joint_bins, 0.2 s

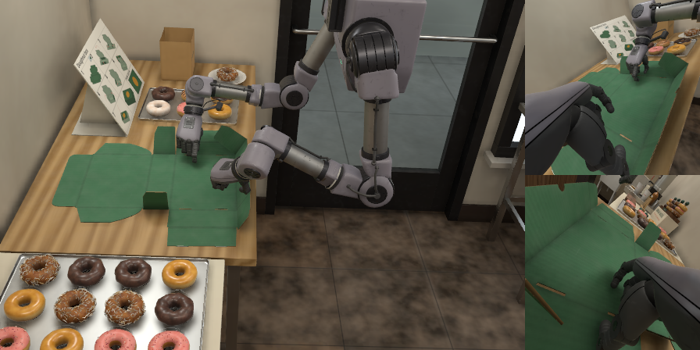R joints 18 -3 79 34 -91 -79, 491 -142 845, 0 0 -100, 13 99 0, 34, tips 15 12 113, 24 80 114, 5 43 75, -11 40 66, -27 38 59. L joints -13 7 130 41 -83 -16, 362 165 953, -9 -32 -94, -84 54 -10, 35, tips 15 -12 113, 24 -81 114, 5 -44 75, -11 -40 66, -27 -38 60. Torso joints 559. Base. Camera 343 1507 1922, -4 -82 -57, -100 1 5

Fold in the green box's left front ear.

128 128 128 128 128 128 97 128 128 128 128 128 128 128 128 128 128 128 128 128 128 128 108 144 138 135 147 138 94 128 128 128 128 128 128 128 128 128 128 128 128 128 128 128 128 128 128 128
